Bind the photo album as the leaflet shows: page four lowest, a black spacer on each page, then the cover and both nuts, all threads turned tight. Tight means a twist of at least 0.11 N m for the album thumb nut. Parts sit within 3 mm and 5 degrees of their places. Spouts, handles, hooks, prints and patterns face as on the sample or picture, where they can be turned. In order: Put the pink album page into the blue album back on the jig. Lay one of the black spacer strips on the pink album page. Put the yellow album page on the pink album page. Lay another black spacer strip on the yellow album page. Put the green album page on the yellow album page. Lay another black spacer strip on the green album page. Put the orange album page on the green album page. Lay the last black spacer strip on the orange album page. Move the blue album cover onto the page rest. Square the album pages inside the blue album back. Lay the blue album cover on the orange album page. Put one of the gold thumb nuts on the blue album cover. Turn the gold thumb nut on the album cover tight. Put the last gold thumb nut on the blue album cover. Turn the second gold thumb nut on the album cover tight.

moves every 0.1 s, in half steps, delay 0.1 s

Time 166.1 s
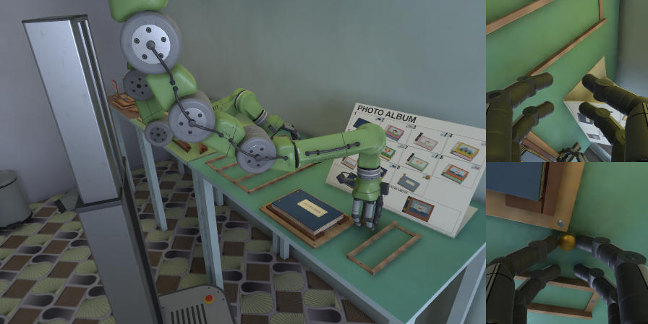C527 R582650436508599493564500577018t519483647i518517647m482514646r482485646e501583427 L539627522568573505572432517031t518523646i518477646m482477646r482523647e422601513

R498492500t500512495i500482493m500487494r500513494
R498480500
R496460500500498500500t500512496i500483493m500492497r500508497
R494440501500496500500t500509497i500487495m500498499r500503499
R473434515500472502500t500507498i500490497m500501501r500499501
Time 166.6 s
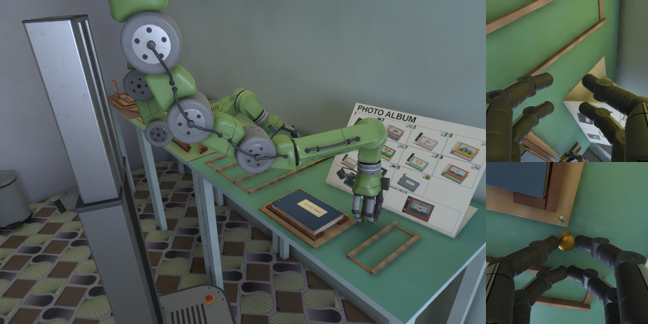C527 R582645436508599494563500578014t519485646i518516646m482506643r482494643e501583427 L539627522568573505572432517031t518523646i518477646m482477646r482523647e422601513

R443442532499438506500t500508497i500489496m500499500r500501500
R420462545499414508500t500509496i500487495m500497499r500503499
R412476547501404508500t500511496i500485494m500495498r500505498
R411488550501400508500t500512495i500483493m500494497r500506497e438500502 Le502502500
R411494550501400508500m500494497r500506497
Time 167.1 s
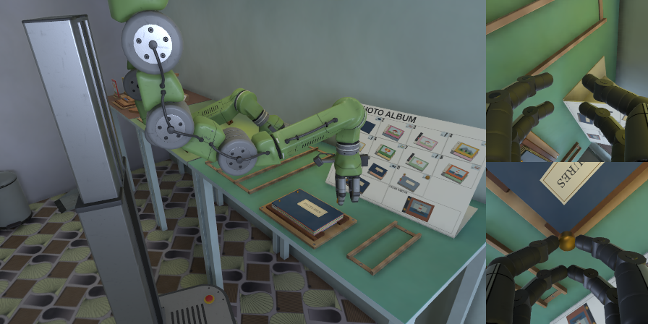C527 R566634445507600498506501600015t519485646i518516646m482506643r482494643e490584427 L539627522568573505572432517031t518523646i518477646m482477646r482523647e422601513

R411498550501400506500
R413502549502400504500
R411506550504400504500
R411510550504402504500
R413512549504402502500
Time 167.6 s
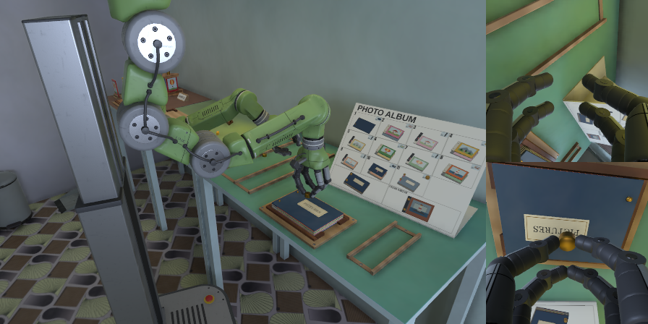C527 R543634457503600504426499567014t519485646i518516646m482506643r482494643e473585426 L539627522568573505572432517031t518523646i518477646m482477646r482523647e423601513

R414512547506404499500
R422514542508414497500
R433514535506426497500
R452510525504446498500
R470506517504466500500
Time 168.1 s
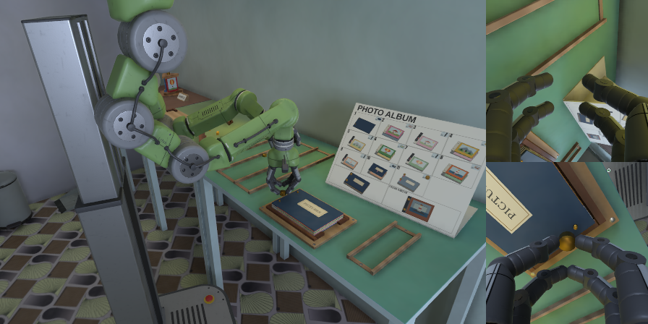C527 R523637468500600508400500497014t519485646i518516646m482506643r482494643e460586422 L539627522568573505572432517031t518523646i518477646m482477646r482523647e423601513

R483502510502482500500t500508497i501486495m500498499r500502499
Rt500505498i501491497m500502501r500497501
Ri501492497m500503501
Ri501492497
Ri501492497
Ri501492497
